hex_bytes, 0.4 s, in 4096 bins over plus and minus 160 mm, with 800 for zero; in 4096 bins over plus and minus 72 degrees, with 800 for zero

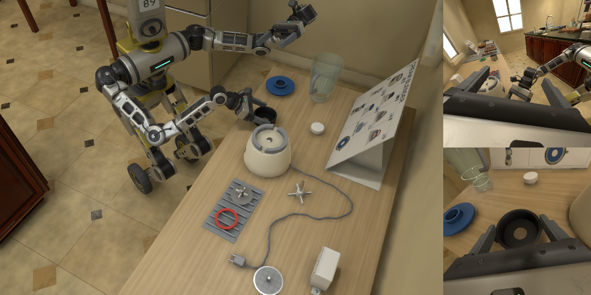R 156 1005 1003, 86 50 4, 4 0 -100, 91. L 168 754 1111, -71 12 -70, -61 39 69, 110. Base. Camera 1047, -1 77 64, 100 1 0

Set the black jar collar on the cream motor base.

9F27F76D6800800800482800800800800800800000800800800
